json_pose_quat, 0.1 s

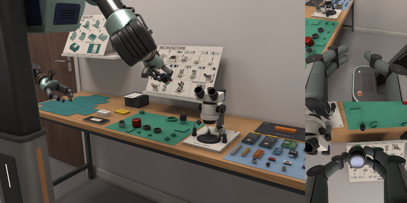R 392 -324 297, 71 -8 -70, 12 99 1, 26, tips 0 -22 145, 12 21 146, -12 22 147. L 218 93 205, 0 -88 -47, -100 0 0, 30, tips 0 24 145, 12 -23 146, -12 -23 146. Base. Camera -692 -879 532, 84 48 -27, 49 -87 -3
{"right": {"position": [0.392, -0.324, 0.297], "rotation": [0.388, 0.056, 0.920, -0.019], "gripper": 0.026, "thumb": [0.000, -0.022, 0.145], "index": [0.012, 0.021, 0.146], "middle": [-0.012, 0.022, 0.147]}, "left": {"position": [0.218, 0.093, 0.205], "rotation": [0.365, 0.604, -0.607, 0.365], "gripper": 0.030, "thumb": [0.000, 0.024, 0.145], "index": [0.012, -0.023, 0.146], "middle": [-0.012, -0.023, 0.146]}, "base": [0.000, 0.000, 0.000]}

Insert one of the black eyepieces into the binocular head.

{"right": {"position": [0.391, -0.326, 0.297], "gripper": 0.011, "thumb": [0.000, -0.006, 0.139], "index": [0.012, 0.010, 0.143], "middle": [-0.012, 0.008, 0.142]}, "left": {"position": [0.217, 0.091, 0.206], "index": [0.012, -0.023, 0.147], "middle": [-0.012, -0.023, 0.147]}, "base": [-0.006, -0.055, 0.001]}
